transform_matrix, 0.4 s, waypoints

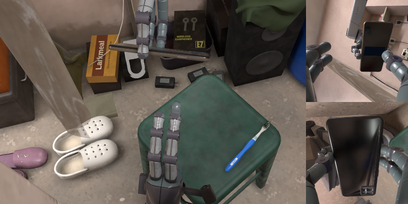R 442 -347 854, -28 70 -66, 25 -61 -76, 70, tips 0 -44 146, 12 43 147, -12 43 147. L 348 -262 833, 29 -73 61, 23 -57 -79, 85, tips 0 52 146, 12 -51 147, -12 -51 147. Camera 202 -67 1322, 33 -36 -87, -84 -53 -10
right matrix: 0.927 0.247 -0.282 0.442 0.375 -0.607 0.701 -0.347 0.002 -0.755 -0.655 0.854; gripper: 0.070; thumb: 0.000 -0.044 0.146; index: 0.012 0.043 0.147; middle: -0.012 0.043 0.147
left matrix: -0.929 0.230 0.291 0.348 -0.371 -0.569 -0.734 -0.262 -0.003 -0.790 0.613 0.833; gripper: 0.085; thumb: 0.000 0.052 0.146; index: 0.012 -0.051 0.147; middle: -0.012 -0.051 0.147

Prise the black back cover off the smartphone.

right matrix: 0.930 0.228 -0.289 0.429 0.368 -0.571 0.734 -0.317 0.003 -0.789 -0.614 0.867; gripper: 0.055; thumb: 0.000 -0.020 0.142; index: 0.012 0.023 0.144; middle: -0.012 0.024 0.144
left matrix: -0.928 0.229 0.293 0.349 -0.371 -0.566 -0.736 -0.278 -0.003 -0.792 0.610 0.816
